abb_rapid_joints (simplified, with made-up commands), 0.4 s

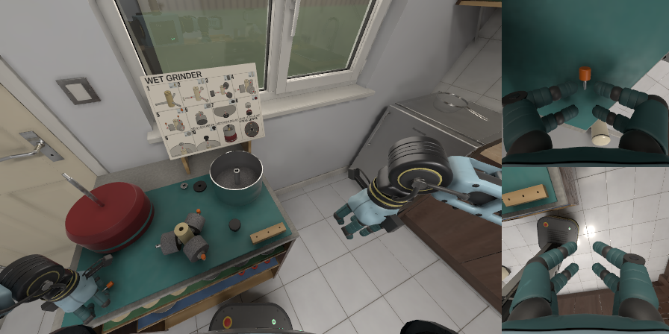R joints 71 82 -64 144 -86 97 -39, 305 -256 1040, 0 -1 -100, 18 -98 1, 21, tips 19 -19 131, 19 18 131, -19 18 131, -19 -18 131. L joints 83 118 -125 130 -118 60 -109, 194 439 832, -4 3 -100, -63 -78 0, 17, tips 19 17 109, 19 -17 109, -19 -17 109, -19 17 109. Torso joints 744. Base. Camera 131 0 1444, 68 -1 -73, -1 -100 0
T_ROB_R: MoveAbsJ [71.2,82.2,-63.8,143.6,-85.6,97.0,-39.4], v10, fine, tool0;
T_ROB_R: g_MoveTo 20.5;
T_ROB_R: Set_thumb [18.6,-18.7,130.6];
T_ROB_R: Set_index [18.6,18.1,131.0];
T_ROB_R: Set_middle [-18.6,18.3,130.7];
T_ROB_R: Set_ring [-18.6,-18.4,130.9];
T_ROB_L: MoveAbsJ [83.1,118.3,-125.5,130.2,-118.5,59.9,-109.2], v10, fine, tool0;
T_ROB_L: g_MoveTo 17.4;
T_ROB_L: Set_thumb [18.6,17.0,109.3];
T_ROB_L: Set_index [18.6,-16.7,109.3];
T_ROB_L: Set_middle [-18.6,-17.1,108.7];
T_ROB_L: Set_ring [-18.6,17.2,108.6];
Set_torso [743.8];
Set_base [0.0,0.0,0.0];

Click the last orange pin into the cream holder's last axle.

T_ROB_R: g_MoveTo 20.4;
T_ROB_R: Set_thumb [18.6,-19.4,130.6];
T_ROB_R: Set_index [18.6,18.3,131.1];
T_ROB_R: Set_middle [-18.6,18.6,130.8];
T_ROB_L: MoveAbsJ [82.6,120.4,-122.6,132.3,-117.1,62.2,-110.4], v30, fine, tool0;
T_ROB_L: g_MoveTo 23.3;
T_ROB_L: Set_thumb [18.6,20.0,109.3];
T_ROB_L: Set_index [18.6,-19.7,109.4];
T_ROB_L: Set_middle [-18.6,-20.1,109.7];
T_ROB_L: Set_ring [-18.6,20.3,109.6];
Set_base [0.1,-0.1,0.0];
